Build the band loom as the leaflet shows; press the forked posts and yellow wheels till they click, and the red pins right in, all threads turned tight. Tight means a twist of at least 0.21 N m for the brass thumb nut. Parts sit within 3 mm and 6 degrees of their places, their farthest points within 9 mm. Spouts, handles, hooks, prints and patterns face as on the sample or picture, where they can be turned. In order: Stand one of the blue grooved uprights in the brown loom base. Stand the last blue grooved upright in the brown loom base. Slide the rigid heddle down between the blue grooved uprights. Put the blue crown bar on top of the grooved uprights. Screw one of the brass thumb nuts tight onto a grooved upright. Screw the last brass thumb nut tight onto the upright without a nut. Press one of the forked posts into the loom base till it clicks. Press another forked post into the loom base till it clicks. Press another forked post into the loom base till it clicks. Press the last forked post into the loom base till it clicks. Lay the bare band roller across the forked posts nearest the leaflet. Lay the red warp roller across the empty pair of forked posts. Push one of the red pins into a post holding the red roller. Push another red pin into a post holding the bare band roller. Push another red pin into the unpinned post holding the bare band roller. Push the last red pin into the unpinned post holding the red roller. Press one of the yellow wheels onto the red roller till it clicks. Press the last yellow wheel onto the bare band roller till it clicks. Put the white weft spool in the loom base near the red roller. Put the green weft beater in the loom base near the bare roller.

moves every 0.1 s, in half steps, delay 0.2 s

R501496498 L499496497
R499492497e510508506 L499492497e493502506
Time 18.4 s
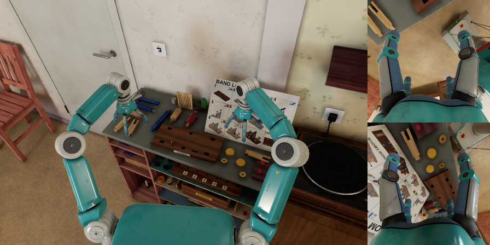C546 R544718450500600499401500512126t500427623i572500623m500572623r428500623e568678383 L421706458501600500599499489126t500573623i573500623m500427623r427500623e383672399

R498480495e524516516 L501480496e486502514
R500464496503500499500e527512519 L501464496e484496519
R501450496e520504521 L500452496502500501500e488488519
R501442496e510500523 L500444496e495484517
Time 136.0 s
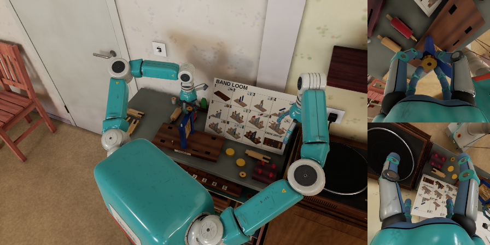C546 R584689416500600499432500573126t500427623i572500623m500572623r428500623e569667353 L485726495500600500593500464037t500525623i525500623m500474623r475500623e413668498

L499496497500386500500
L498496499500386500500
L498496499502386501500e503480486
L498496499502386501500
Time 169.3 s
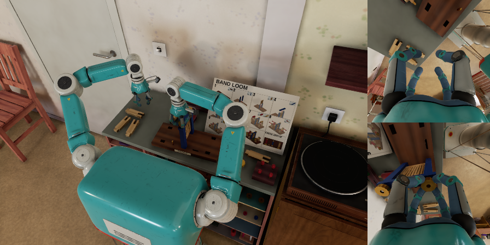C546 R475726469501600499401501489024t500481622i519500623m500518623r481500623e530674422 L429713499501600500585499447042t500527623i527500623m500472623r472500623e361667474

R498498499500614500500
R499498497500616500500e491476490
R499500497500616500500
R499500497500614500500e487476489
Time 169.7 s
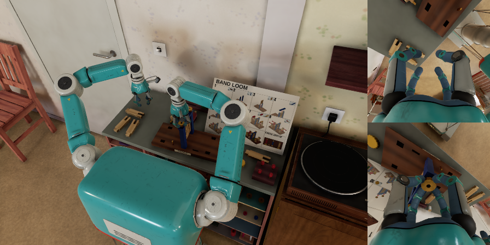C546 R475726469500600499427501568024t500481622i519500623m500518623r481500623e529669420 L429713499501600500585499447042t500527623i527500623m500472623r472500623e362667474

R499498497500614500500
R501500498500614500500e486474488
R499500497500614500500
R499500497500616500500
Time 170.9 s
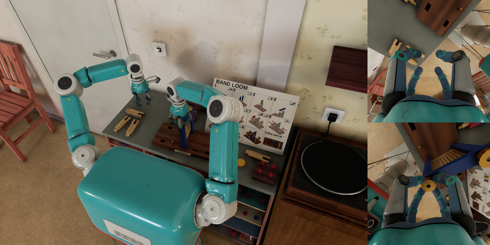C546 R476726469500600499598500480024t500481622i519500623m500518623r481500623e518654412 L429713499501600500585499447042t500527623i527500623m500472623r472500623e362667474

R499500497501524498500i486499494m501488495r513499494
hold
hold
Rt500506497i489499495m501491496r510499495
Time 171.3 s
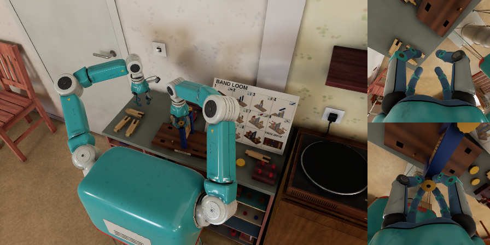C546 R476726469500600500575500434024t500481622i519500623m500518623r481500623e514652411 L429713499501600500585499447042t500527623i527500623m500472623r472500623e362667474

R498500499500496500500t500502499i496500499m500497499r503500499
R498500499500490500500t500499500i501500500m500501500r499500500
R501500498500480500500t500498500i502500500m500502500r498500500
R501500498500442500500t500497500i503500500m500503500r497500500
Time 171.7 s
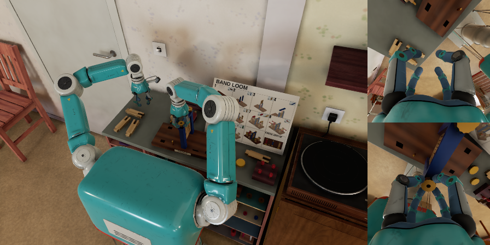C546 R475726469501600500576500435025t500480622i519500623m500519623r481500623e514652411 L429713499501600500585499447042t500527623i527500623m500472623r472500623e362667474

R501498498500402500500t500497500i503500500m500503500r497500500e525518512
R500496500500386500500
R500496500500384500500i503500500m500503500r497500500
R500498500500384500500e526526517
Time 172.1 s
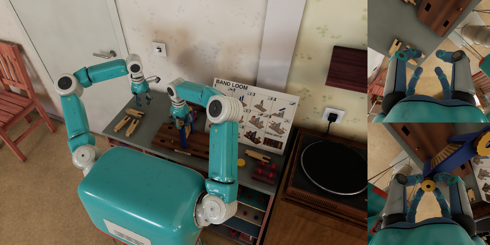C546 R476727469500600500598500481032t500477622i522500623m500522623r478500623e518654412 L429713499501600500585499447042t500527623i527500623m500472623r472500623e362667474

R500498500500382500500t500499501m500502500r498500500
R498496499500382500500e518524514
R498496499500384500500m500501500
R498496499500384500500
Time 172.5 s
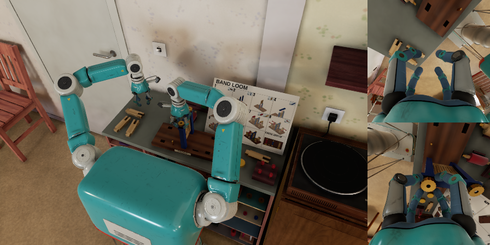C546 R476727469500600499577500564035t500476623i525500623m500524623r475500623e523660416 L429713499501600500585499447042t500527623i527500623m500472623r472500623e361667474

R499498497500384500500e514526512
R499498497501382498500
R499498497501382498500e509522510
R499498497500384500500
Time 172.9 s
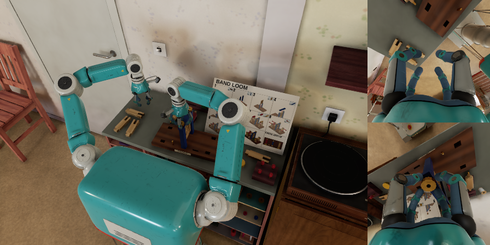C546 R476727469500600499500501600036t500475623i525500624m500525623r475500623e527666419 L429713499501600500585499447042t500527623i527500623m500472623r472500623e361667474

R500498500500384500500
R500498500500382500500e507522509
R499498497500382500500
R499496497500384500500
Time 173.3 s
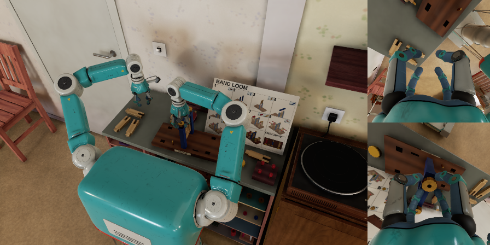C546 R476727469500600499431501572037t500475623i525500624m500525623r475500623e530671421 L429713499501600500585499447042t500527623i527500623m500472623r472500623e361667474

R499498497501384498500e503518508
R500498500501382498500
R499496497500382500500
R499498497500384500500e504520506
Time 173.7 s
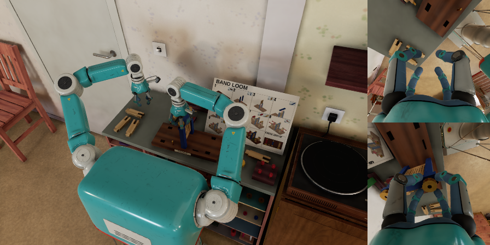C546 R475727469501600499402500482037t500475623i525500624m500525623r475500623e531676423 L429713499501600500585499447042t500527623i527500623m500472623r472500623e361667474

R499498497500384500500
R498496499500382500500e500514504
R500496500500382500500
R501498498500382500500
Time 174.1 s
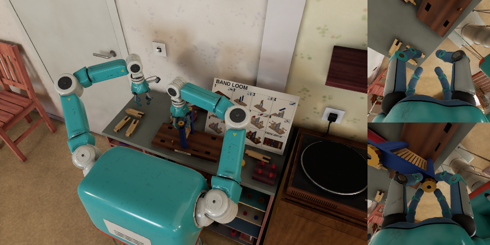C546 R475727469500600499442499418037t500475623i525500624m500525623r475500623e532680424 L429713499501600500585499447042t500527623i527500623m500472623r472500623e362667474

R499498497500384500500e503514503
R499498497502384501500
R499496497503390499500
R499498497501432498500
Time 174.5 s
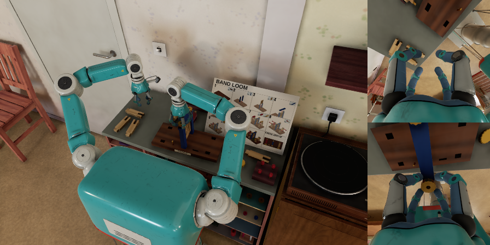C546 R475727469500600499536499407037t500475623i525500624m500525623r475500623e532684425 L429713499501600500585499447042t500527623i527500623m500472623r472500623e362667474

R498498499500476500500
hold
R501496498500500500500
hold
